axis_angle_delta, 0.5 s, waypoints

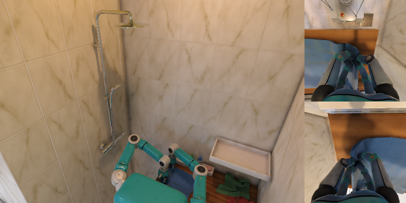R 492 64 48, 0 7 -100, -71 -71 -5, 6, tips 0 -4 124, 15 0 122, 0 16 120, -6 0 126. L 338 66 49, 1 5 -100, -70 71 3, 11, tips 0 8 123, 13 0 123, 0 -16 123, -3 0 121. Base. Camera -615 -357 1357, 77 42 -49, 47 -88 0

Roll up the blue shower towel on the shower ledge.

right position: 0.3 -1.7 1.3; rotation: 1.00 -0.02 -0.01 10.3; gripper: 0.0; thumb: 0.0 2.0 -1.3; index: -2.0 0.0 -1.2; middle: 0.0 -1.4 -0.8; ring: 3.0 0.0 -2.1
left position: -0.4 -1.7 1.1; rotation: 1.00 0.01 -0.03 10.7; gripper: 0.0; thumb: 0.0 -1.6 -1.0; index: -2.4 0.0 -1.4; middle: 0.0 2.2 -1.3; ring: 1.9 0.0 -1.4
base: 0.0 0.0 0.0
